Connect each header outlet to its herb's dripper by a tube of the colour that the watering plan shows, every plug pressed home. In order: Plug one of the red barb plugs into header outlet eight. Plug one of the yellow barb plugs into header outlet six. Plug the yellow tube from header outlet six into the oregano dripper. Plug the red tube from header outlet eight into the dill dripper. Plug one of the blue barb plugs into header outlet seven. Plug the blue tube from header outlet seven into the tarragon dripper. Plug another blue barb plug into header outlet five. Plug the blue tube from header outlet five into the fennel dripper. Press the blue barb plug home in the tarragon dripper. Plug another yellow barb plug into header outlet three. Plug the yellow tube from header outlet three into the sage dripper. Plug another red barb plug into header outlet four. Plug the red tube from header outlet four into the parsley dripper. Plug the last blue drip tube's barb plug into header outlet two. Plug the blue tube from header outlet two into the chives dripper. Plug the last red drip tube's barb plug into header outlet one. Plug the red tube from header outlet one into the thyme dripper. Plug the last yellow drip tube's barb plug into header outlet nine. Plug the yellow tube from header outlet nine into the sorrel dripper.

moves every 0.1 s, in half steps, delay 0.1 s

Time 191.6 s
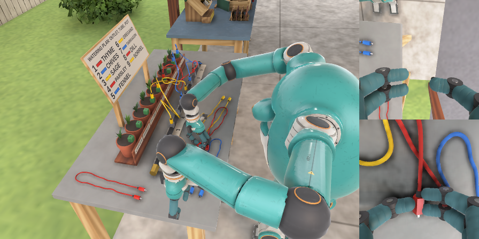C540 R502731477516598486575479437007t500486628i512511631m488510631e542675541 L482678365501600500473500404026t500522630i512479631m488479630e539616318

R497464508504492507500
R492444518511482517500
R489434529519472526500
R483432543529460536500
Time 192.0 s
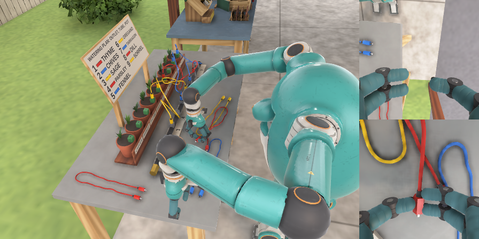C540 R500721482505600496584494446007t500486628i512511631m488510631e541667545 L482678365501600500473500404026t500522630i512479631m488479630e539616318

R479436553539450541500
R477446560546446539500
R476458562553446538500
R477468563557448534500t500515491m500484489
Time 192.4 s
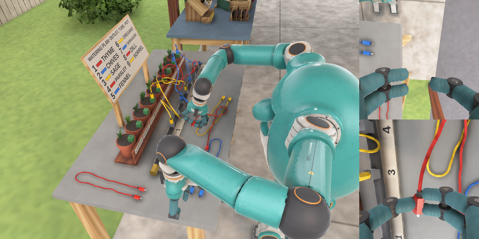C540 R494709495471593524594533487007t500486628i512511631m488510631e541655550 L482678365501600500473500404026t500522630i512479631m488479630e539616318

R476474565563450531500
R473480567567454527500
R473482567572460523500
R474482566574466520500
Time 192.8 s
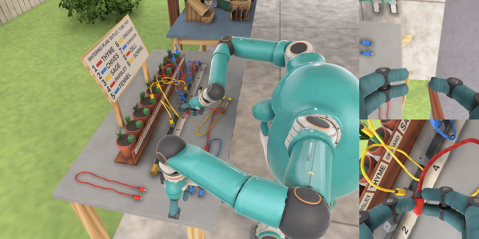C540 R488703510441564549581544539007t500486628i512511631m488510631e541647552 L482678365501600500473500404026t500522630i512479631m488479630e539616318

R474484566577470517500
R473492564576476516500
R472502560572482514500
R473522547562490510500
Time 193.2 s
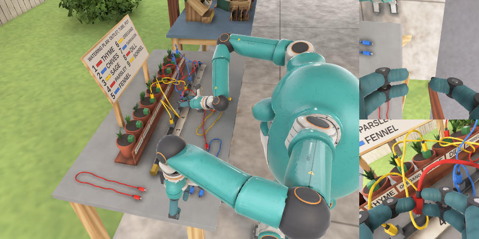C540 R481700524425524562566521572007t500486628i512511631m488510631e539644549 L482678365501600500473500404026t500522630i512479631m488479630e539616318

R477540536549494508500
R478550521535498505500
R480546508523500503500
R484532501513500502500
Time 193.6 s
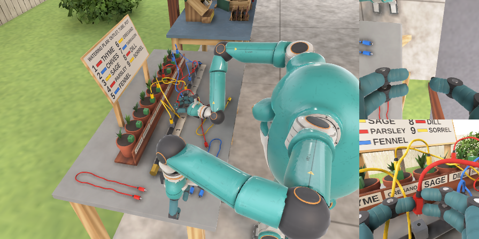C540 R476709530423502564564502577007t500486628i512511631m488510631e535653542 L482678365501600500473500404026t500522630i512479631m488479630e539616318

R490516498507500502500t500517489i500483490m500483490
R496506498
hold
hold
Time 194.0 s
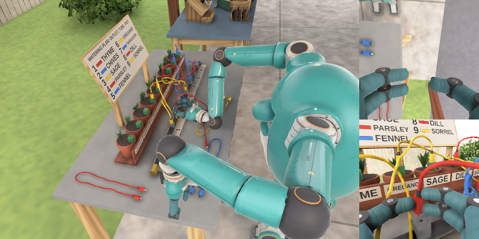C540 R475711529423499564564500577007t500486629i512511632m488510632e535656540 L482678365501600500473500404026t500522630i512479631m488479630e539616318

hold
hold
R501502501502500496500
R501504501503500492500
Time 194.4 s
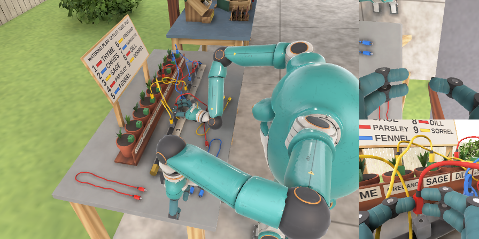C540 R475711530423500564564499577007t500486629i512511632m488510632e535655540 L482678365501600500473500404026t500522630i512479631m488479630e539616318

R501504501503498492500
R503504500504500493500
R503508500503500494500
R500514500
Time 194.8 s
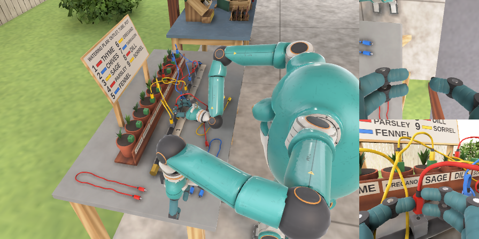C540 R475712530423503564563493577007t500486629i512511632m488510632e535655540 L482678365501600500473500404026t500522630i512479631m488479630e539616318

R501518501500500500500
R500522500t500518489i500483489m500482489
R501528499
R501532499
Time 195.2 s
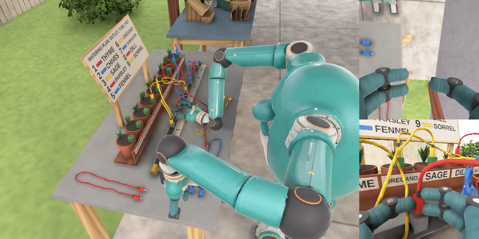C540 R475715530423502564564494577007t500487629i512510632m488510632e535658539 L482678365501600500473500404026t500522630i512479631m488479630e539616318

R501528501
hold
R503518500
R503508500
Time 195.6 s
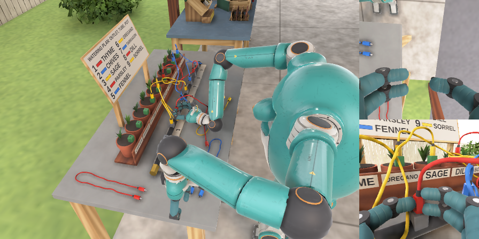C540 R475715530423501564564494577006t500487629i512510633m488511632e535658539 L482679365501600500473500404026t500522630i512479631m488479630e539616318

R503506500
hold
hold
hold
